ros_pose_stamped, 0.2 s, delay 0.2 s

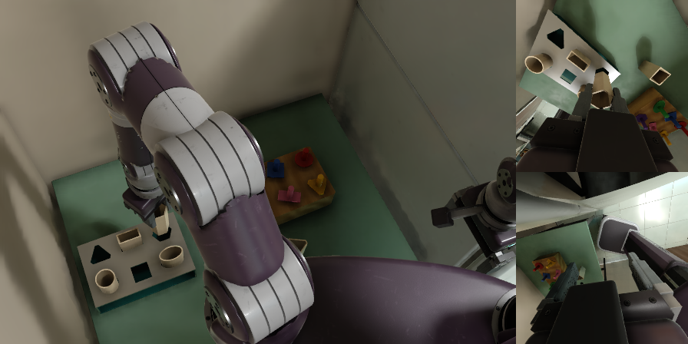R 229 -147 314, 0 0 -100, -91 -42 0, 94. L 307 384 149, 0 0 -100, 85 -53 0, 36. Base. Camera -141 208 1175, 48 -1 -88, 7 -100 5
right_pose: {position: {x: 0.2289, y: -0.1470, z: 0.3136}, orientation: {x: -0.842, y: 0.539, z: -0.001, w: 0.000}}
right_gripper: {position: 0.0940}
left_pose: {position: {x: 0.3065, y: 0.3839, z: 0.1493}, orientation: {x: -0.875, y: -0.483, z: -0.001, w: 0.000}}
left_gripper: {position: 0.0355}
base: {forward: 0.0000, left: 0.0000, turn_left: 0.000}

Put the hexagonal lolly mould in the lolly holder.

right_pose: {position: {x: 0.2292, y: -0.1467, z: 0.3136}, orientation: {x: -0.842, y: 0.539, z: -0.001, w: 0.000}}
left_pose: {position: {x: 0.3068, y: 0.3835, z: 0.1209}, orientation: {x: -0.878, y: -0.479, z: -0.005, w: 0.001}}
left_gripper: {position: 0.0248}
base: {forward: 0.0000, left: -0.0001, turn_left: -0.001}
